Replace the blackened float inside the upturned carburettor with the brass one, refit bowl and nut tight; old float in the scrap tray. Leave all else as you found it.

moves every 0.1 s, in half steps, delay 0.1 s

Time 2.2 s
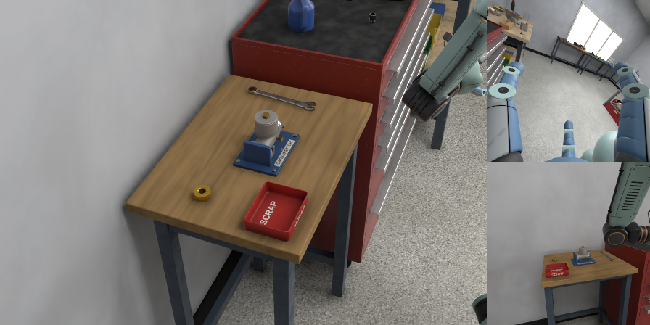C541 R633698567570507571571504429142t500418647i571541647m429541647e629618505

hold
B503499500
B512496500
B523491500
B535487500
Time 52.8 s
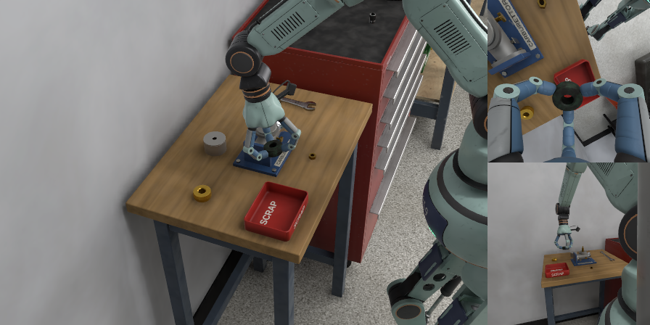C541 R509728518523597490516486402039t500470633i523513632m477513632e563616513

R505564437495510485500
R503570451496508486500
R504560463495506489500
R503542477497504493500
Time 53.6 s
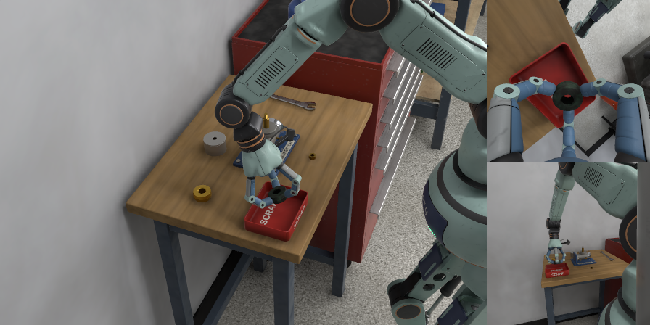C541 R510744504534593485508482402039t500470633i523513632m477513632e551627509

R499518498
R498534496
R500542496
R499540498
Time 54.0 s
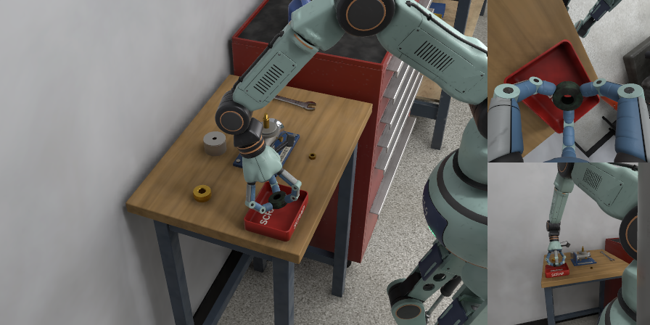C541 R510750504534593485508482402039t500470633i523513632m477513632e549630509

R500532500
R501522502
R503512501
R500504500t500502499i495497498m505498498
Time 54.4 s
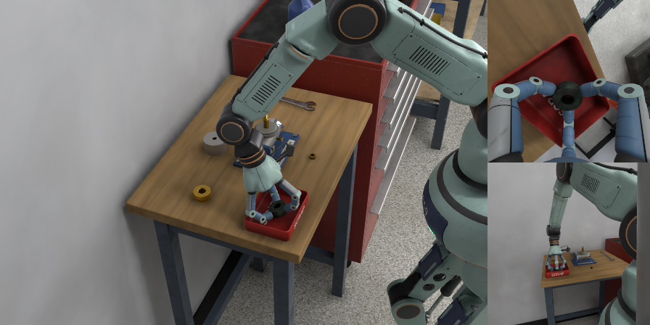C541 R510756504534593485507482402039t500470633i523513632m477513632e546633509

Rt500501499i498499499m502499499
R500500500t500499500i501501500m499501500
Rt500497500i503502500m497502500
Rt500495503i504503501m496503501
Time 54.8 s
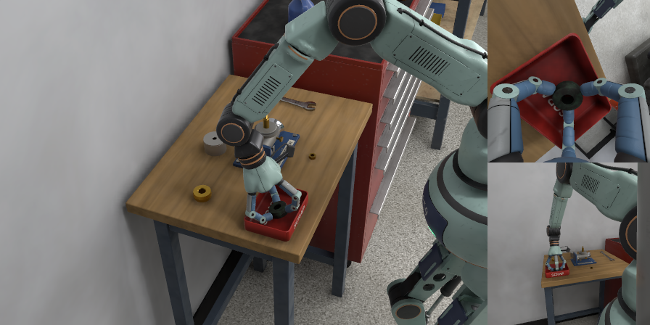C541 R510756504534593485508482402043t500469633i525514632m475514633e546633509

Rt500495503i505503503m494503503
Rt500498501m496502502
hold
Rt500501499
hold
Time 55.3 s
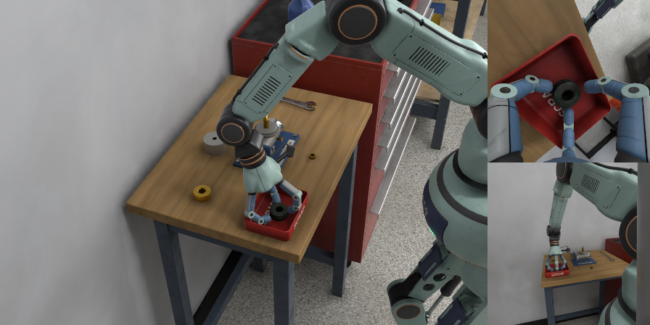C541 R510756504534593485508482402052t500466635i529517635m471517635e546633509

hold
R500476500t500500501i501501501m499501502
R496450502t500499502
R483440507500494504500
R463444516500488509500
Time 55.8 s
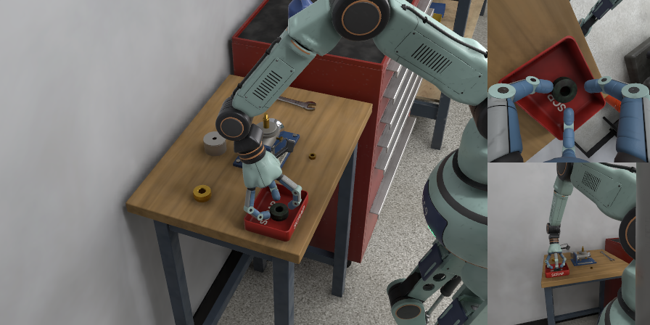C541 R509749504534593485508482402054t500465636i530517636m469518636e550629509

R439464526498482516500
R423490534500476520500
R416502537501472522500
R415504535502472521500
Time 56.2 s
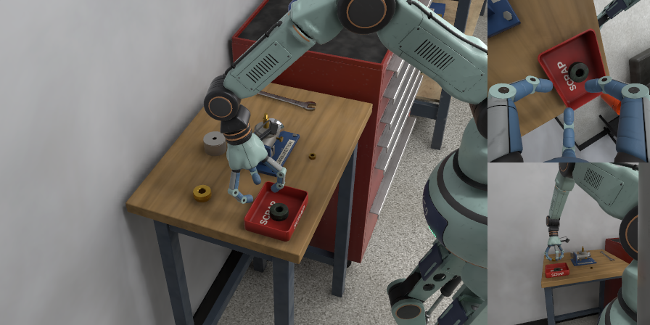C541 R495743510524597490526483405054t500465637i530518636m469518637e548631511

R417510536503472523500
R416514537503472523500
R419518535505472522500
R425520533506474519500
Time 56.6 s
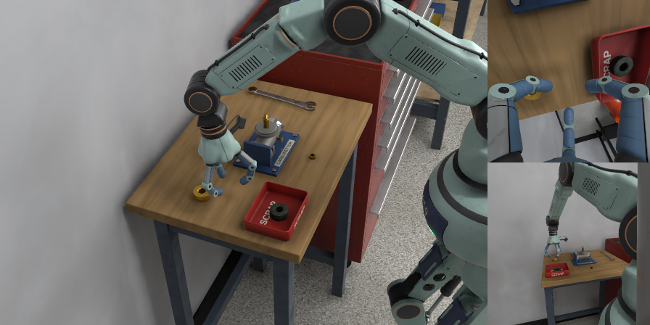C541 R477745518510599495547491412054t500465637i530518636m469518637e543639514

R439518524505480517500
R458514518506486513500
R480508509
R494502502501498502500
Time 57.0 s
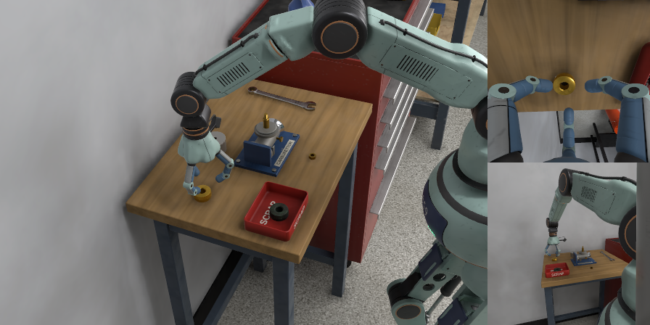C541 R465748524501600500559500419054t500465637i530518636m469518637e540644515

hold
hold
R498518496
R498536494501500502500
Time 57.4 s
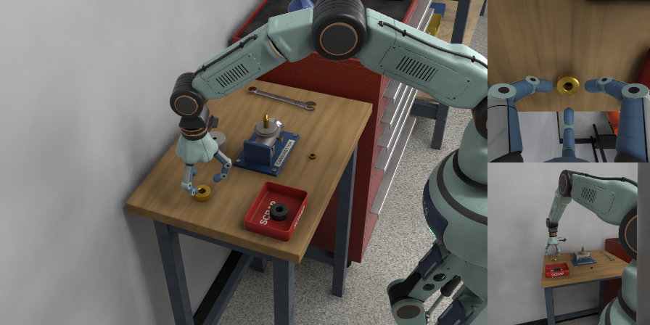C541 R464748524500600500559500419054t500465637i530518636m469518637e539645515

R498542496
R499538498
R500532500
R500524500
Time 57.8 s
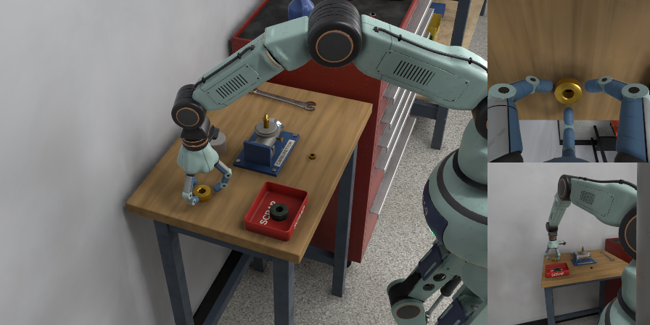C541 R464757523500600500559500420054t500465637i530518636m469518637e537649514

R500512500
hold
Rt500506496i496498496m504497496
hold
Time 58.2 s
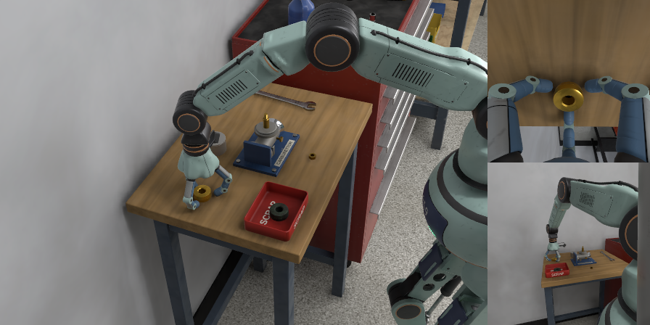C541 R464759523499600500559501420052t500466636i530517636m470517636e537650514

Ri496498497
Rt500501499i496498499m503498499
Ri496497500m504498500
Ri496497500m504498500
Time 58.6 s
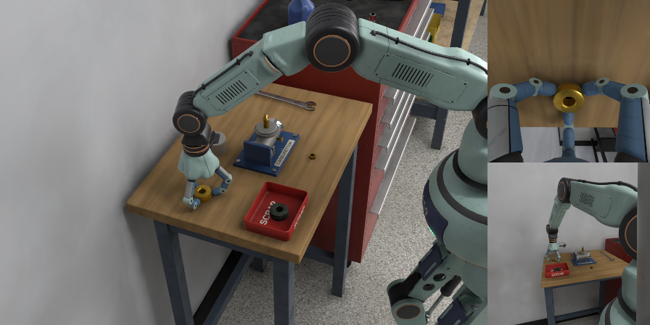C541 R464759523500600500559501420042t500470633i525515633m475514633e537650514

Rt500497502i499500500m501500500
Rt500500501i497499498m503499498
Rt500503499i494497497m506497497
Rt500505498i493496496m507496496
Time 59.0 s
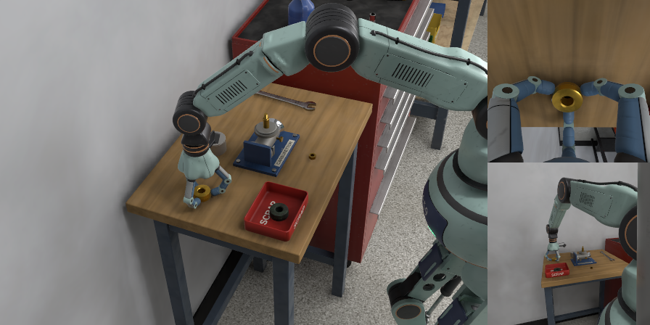C541 R464759523500600500559501420041t500469634i523513632m476514632e537650514

hold
hold
R501478502
R507456506
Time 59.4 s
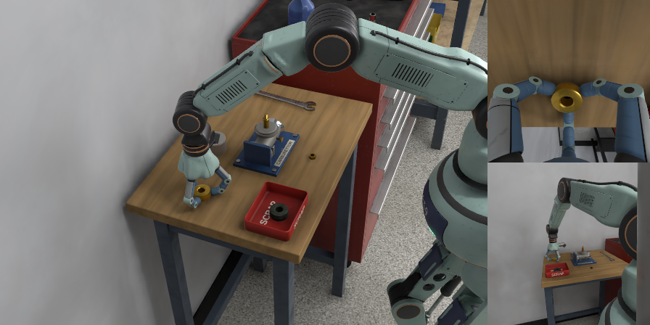C541 R464758523500600500559501420039t500470633i523513632m477513632e537649514

R523442523
R540438542
R550436550
R551438552
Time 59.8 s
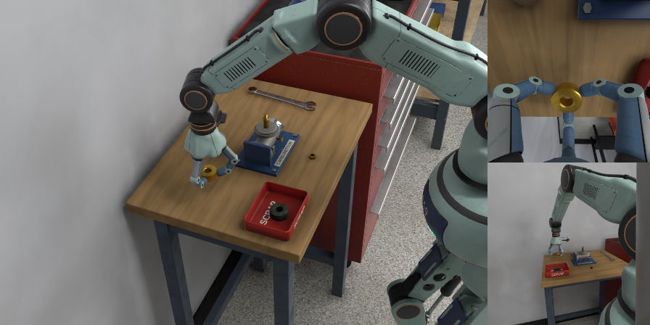C541 R472744531499600500559501420039t500470633i523513632m477513632e545636518

R550436550
R551436552
R554440553
R554444555499500498500
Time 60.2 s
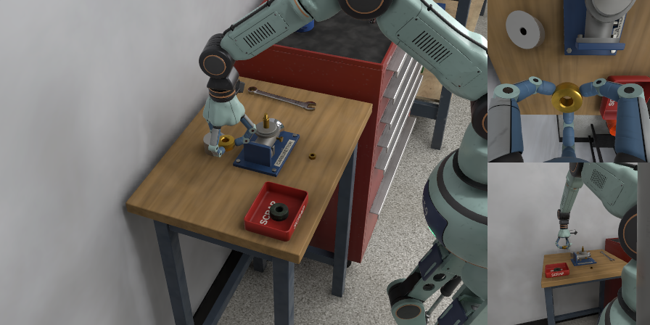C541 R483731542499600500559501419039t500470633i523513632m477513632e555624522

R559458560
R563474564
R562494562
R559508561
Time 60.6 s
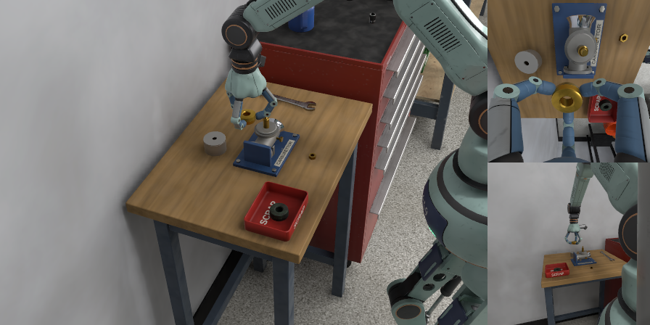C541 R497725555499600500559500419039t500470633i523513632m477513632e565616526

R548512549
R535510535
R516506517
R505504507
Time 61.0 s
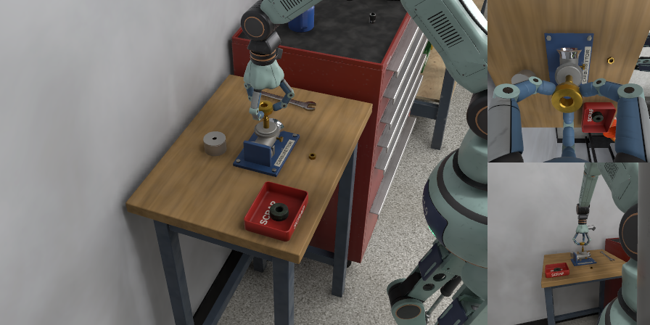C541 R504727563499600500559500419039t500470633i523513632m477513632e568615530

R500502500
hold
R499502498
R501518497505500502500
R503534497508500503500
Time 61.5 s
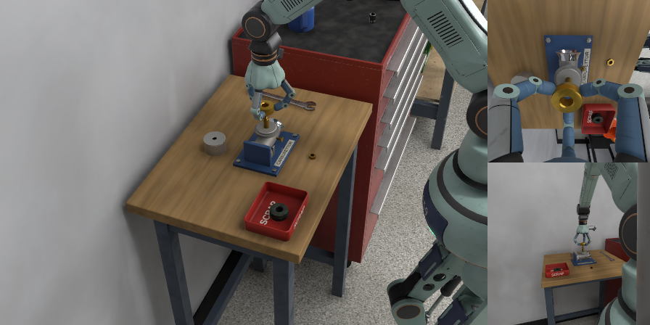C541 R504728563499600501559501419039t500470633i523513632m477513632e567615529

R501542497
R500542500
R500536500
R500524500501500502500
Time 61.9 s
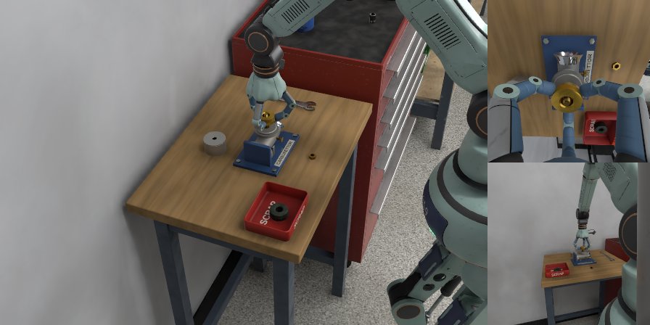C541 R505737563499600503559504420039t500470633i523513632m477513632e564618530

R500512500
R500504500t500503498i496499498m504498498
Rt500501500i498499500m502499500
Rt500499500i501500500m499500500
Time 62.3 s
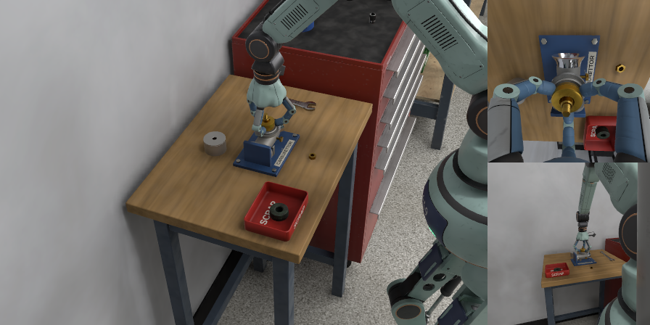C541 R505739563498600504559504420040t500470633i523513632m477513632e563619531

Rt500497500i503501500m497502500
Rt500495503i504503501m496503502
Rt500495503i507504505m494504505
Rt500498501i505504504m496503504
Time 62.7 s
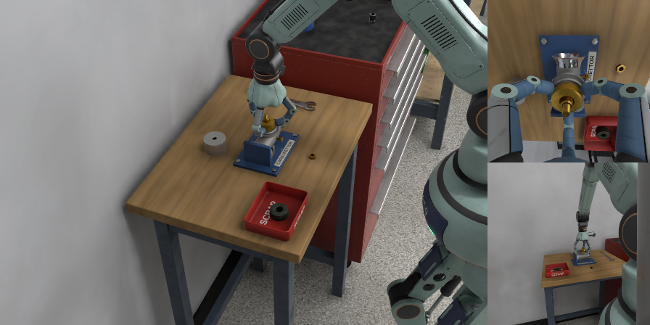C541 R505739563498600504559504420047t500466635i526514632m473515633e563619531

Rt500501499
hold
hold
R500478500t500495508i508504511m492505511
